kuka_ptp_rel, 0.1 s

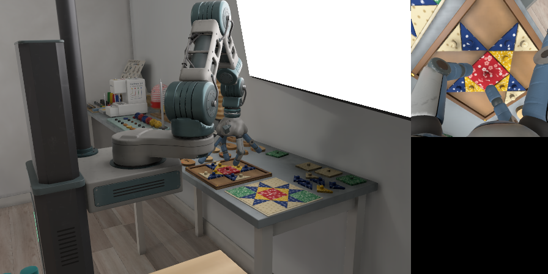R joints 45 -84 28 117 -2 35 -50, 442 112 60, -2 3 -100, 0 100 3, 37, tips 0 -28 157, 124 0 138, 0 28 157, -124 0 139. Torso joints 569. Base. Camera -245 -963 465, 46 85 -24, 87 -48 -3

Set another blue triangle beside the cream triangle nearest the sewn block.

PTP_REL {A1 -0.69, A2 1.84, A3 0.74, A4 -1.66, A5 2.86, A6 2.34, A7 -3.10}
GRIP(25.2)
SET_thumb({thumb_x 0.0, thumb_y -2.1, thumb_z 0.1})
SET_middle({middle_x 0.0, middle_y 2.8, middle_z 0.0})
